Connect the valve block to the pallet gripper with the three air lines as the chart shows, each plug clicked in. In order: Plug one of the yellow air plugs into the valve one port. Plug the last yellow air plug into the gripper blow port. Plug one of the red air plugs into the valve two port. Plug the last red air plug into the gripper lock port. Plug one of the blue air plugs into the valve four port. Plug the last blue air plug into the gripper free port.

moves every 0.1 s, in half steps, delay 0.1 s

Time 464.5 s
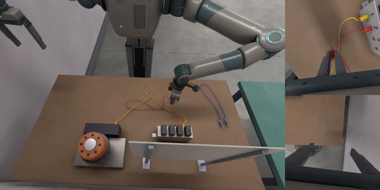C559 R364616392500600500401500517128e332556470 L544686348501600501459501409014e623588356

L329492480500554503500e335498388
L330494478499552501500
L329496480499552501500
L329498477499552501500
L329498477500554503500
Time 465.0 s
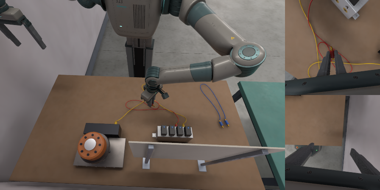C559 R364616392500600500401500517128e332556471 L510685343501600500430501429014e589589337

L329500477500554503500e330502456
L330500478500554503500
L330502478499552501500
L330502478499552501500
L330504478499552501500
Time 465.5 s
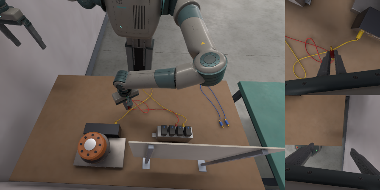C559 R364616392500600500401500517128e332556471 L476686338501600501409501459014e556590330

L332510477499554501500
L334516474497552503500
L349526465497550503500
L367532458497544503500
L398538452497536503500
